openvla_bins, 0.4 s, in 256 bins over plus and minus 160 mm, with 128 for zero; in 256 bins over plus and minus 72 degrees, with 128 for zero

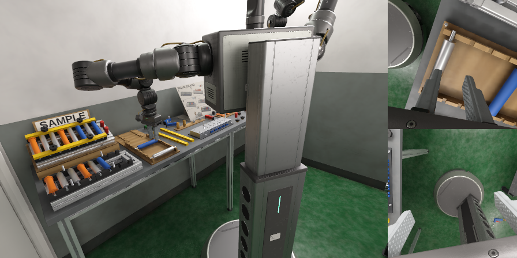R 436 -354 1063, 7 92 38, 91 9 -39, 110. L -206 41 998, 7 92 38, -80 -18 58, 30. Base. Camera 525, -7 -92 -38

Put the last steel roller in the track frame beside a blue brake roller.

128 128 128 128 128 128 255 150 150 141 129 140 133 69 128 128 128
